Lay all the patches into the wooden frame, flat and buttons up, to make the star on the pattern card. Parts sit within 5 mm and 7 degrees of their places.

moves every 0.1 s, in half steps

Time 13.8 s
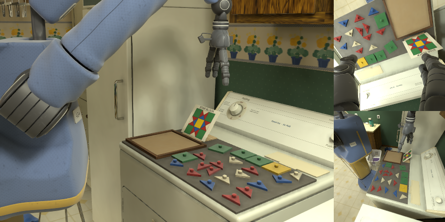C515 R545553580500600500484500599152t500408677i515590678m485590678e511451473

R497498501
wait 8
R498500499t500501500i500499500m500499500
R501504484500498500500t500509500i500491500m500491500
R504510463500496500500t500512500i500488500m500488500
R511518436500492500500t500511499i500489499m500489499
R516524417500490500500t500508499i500490499m500490499e514506427
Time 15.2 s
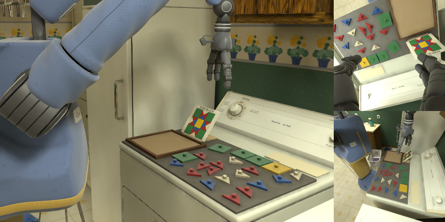C515 R547556572500600500481500598135t500420677i515578678m485578678e513452466

R520526405500488500500t500506500i500489500m500489500e511506417
R518528403500488500500t500506500i500488500m500488500e510508415
R519530401500488500500t500506500i500488500m500488500
R519530401498488499500t500507500i500488500m500488500
R519530401498488499500t500508500i500488500m500488500
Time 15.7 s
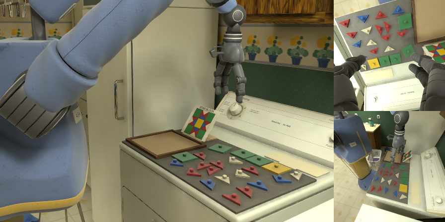C515 R552564546500600500470499595108t500430677i515560678m485560678e515454442

R518528403498488499500t500509500i500488500m500488500e500514418
R516526408500488500500t500509500i500488497m500488497e496512425
R514522420498490499500t500509500i500488492m500488492e497512435
R511518443498492499500t500509500i500487486m500487486e499512453
R508510465t500510500i500488486m500488486e500508470
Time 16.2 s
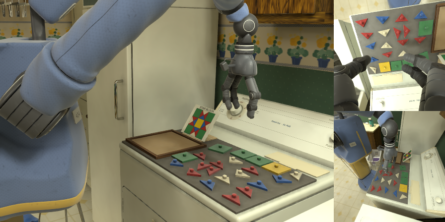C515 R557571524500600500461499592074t500444677i515540670m485540670e514458424

R501504484t500510497i500489490m500489490
Rt500512490i500490495m500490495
Rt500512485i500491498m500491498
Rt500512486i500495500m500495500
Rt500510491i500496500m500496500
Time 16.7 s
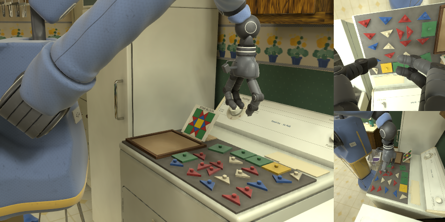C515 R558571521500600500461500592040t500463662i515525660m485525660e514458422

Rt500508496
R497496503t500506499i500498500m500498500
Rt500505500
R494496504i500501500m500501500
Rt500504499i500499499m500499499
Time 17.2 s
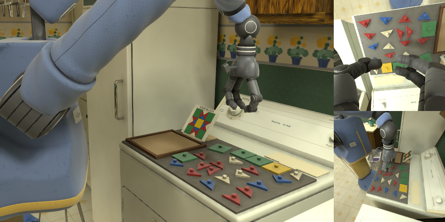C515 R557571522500600500461500592027t500473659i515523660m485523660e513458422

Rt500503500i500499500m500499500
Rt500501500
Rt500501500i500498500m500498500 B496501504
Ri500500501m500500501 B484505517
R495496503i500501500m500501500 B469509533
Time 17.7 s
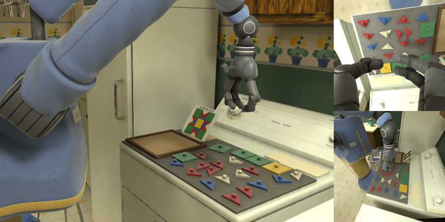C515 R555572525499600500459500591023t500476658i515521660m485521660e512458425

B457512544
B453513548
B457513544
B469509532
B485504515
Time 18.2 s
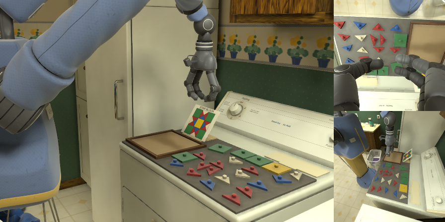C515 R527570552501600499446501584024t500476658i515523660m485523660e502457446

hold
hold
hold
R485490506501498498500
hold
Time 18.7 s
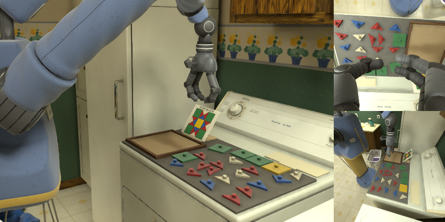C515 R528571552500600500445500584024t500476658i515523660m485523660e501457447

hold
hold
hold
hold
hold
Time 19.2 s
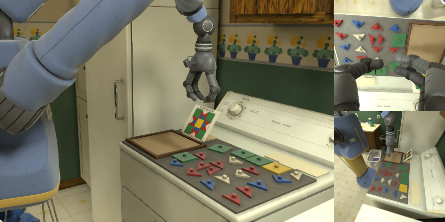C515 R528571552500600500445500583024t500476658i515523660m485523660e501458447

R510510501
R531526502
R554546503
R568558504
R578568501500502500500e537544521
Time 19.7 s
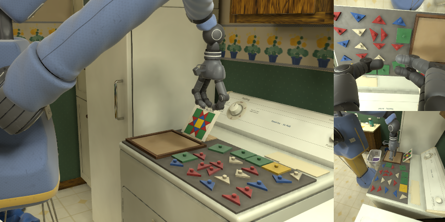C515 R538580553500600500445500583024t500476658i515523660m485523660e507464450

R580570502e535544522
R580570500e536548525
R582570502e538552526
R583570503e546570520
R584572501501502496500e552584515
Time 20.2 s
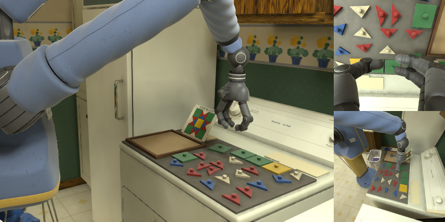C515 R560599553499600500445500584024t500476658i515523660m485523660e516476457

R584572501
R583568503
R577562503e538576526
R566552504e536576519
R549540500501502498500
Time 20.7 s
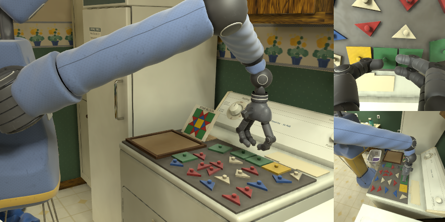C515 R581617553499600500446499584024t500476658i515523660m485523660e526495462

R532528500
R512512502
hold
R497496501
hold
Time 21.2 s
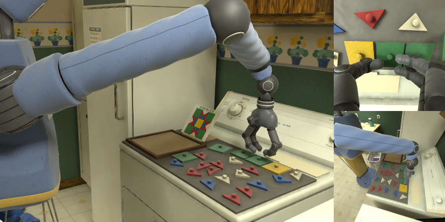C515 R585621553500600500447500585024t500476658i515523660m485523660e528499464

hold
R497502501
R497506503
R495508503
R497508503
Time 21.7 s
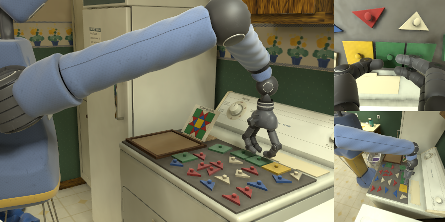C515 R585623553500600500447500585024t500476658i515523660m485523660e528500464

R497508503
R497508503500498500500
R497508503
R497508501
R497506501
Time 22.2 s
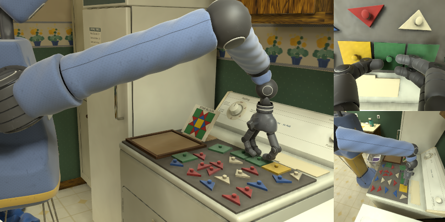C515 R585626553500600500446500584024t500476658i515523660m485523660e529501464

R497504501
R497502501
R497502501
R497502501
R496502501
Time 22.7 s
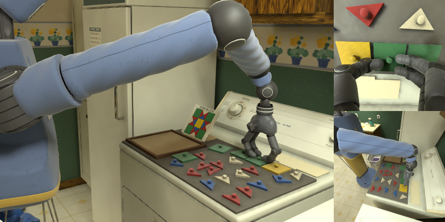C515 R585627553500600500446500584024t500476658i515523660m485523660e529502464

R496502501
R497502501
R497496501
Rt500500501
hold
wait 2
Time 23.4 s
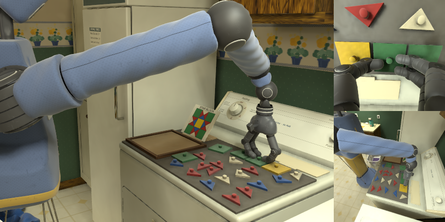C515 R585628553500600500446500584024t500476659i515523660m485523660e529503464

hold
Rt500502500i500498500m500498500
R497498503500502500500t500505500i500496500m500496500
Ri500496500m500496500
R497498501t500504500i500496500m500496500
Rt500503500i500496500m500496500
Rt500503500i500496500m500496500
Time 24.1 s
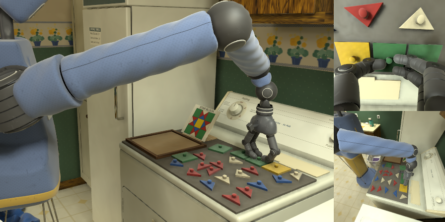C515 R585628553500600500447500585013t500482658i515517660m485517660e529503464

Rt500503500i500496500m500496500
Rt500503500i500496500m500496500
Rt500498500i500496500m500496500
Rt500498500i500501500m500496500
Ri500501500m500496500
